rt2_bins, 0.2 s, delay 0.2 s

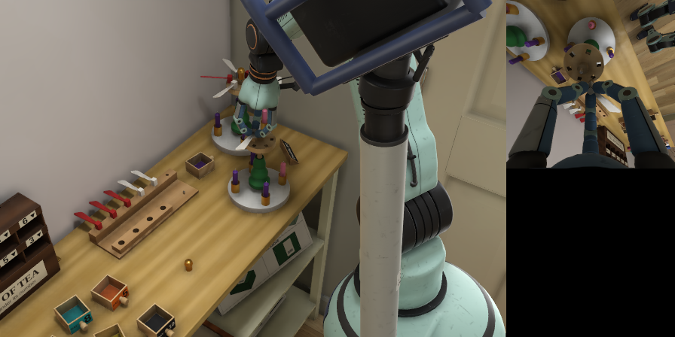R 390 -181 999, 12 0 -99, -40 92 -5, 8, tips 0 -12 146, 10 6 146, -11 6 147. Base. Camera -197 725 1815, 41 -63 -65, -83 -55 1

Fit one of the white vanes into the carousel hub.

0 128 128 121 129 129 127 244 128 128 128 128 128 128 128 128 128 128 128 128
